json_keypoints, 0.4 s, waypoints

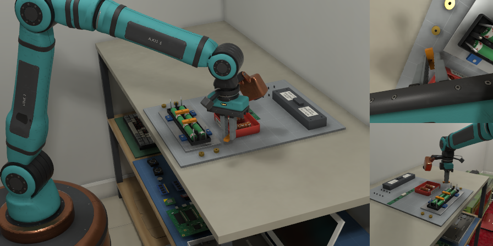R 715 -249 49, 0 0 -100, -82 57 0, 13. Camera 541 -1786 898, 3 89 -46, 100 -7 -7
{"arm": {"points": [715.2, -248.7, 168.9, 728.8, -258.1, 48.9, 701.9, -239.5, 48.9]}}

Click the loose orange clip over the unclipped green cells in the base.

{"arm": {"points": [631.1, -201.9, 205.9, 634.4, -211.5, 85.9, 628.3, -192.3, 85.9]}}
